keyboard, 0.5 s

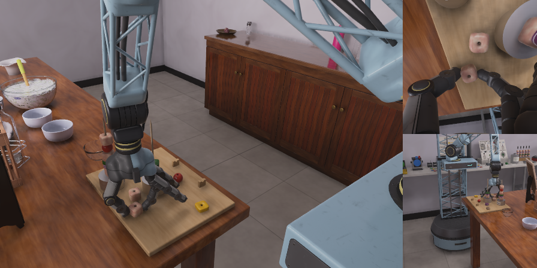R -158 552 612, 1 100 0, 91 -1 42, 29, tips 0 -28 176, 30 120 161, 0 24 178, -30 120 162. Camera 594, 1 48 88, 100 -2 0

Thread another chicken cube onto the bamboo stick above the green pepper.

> d13 r82 w11 e4 x16 thumb 0 2 0 index 0 -12 8 middle 0 -1 0 ring 0 -7 5
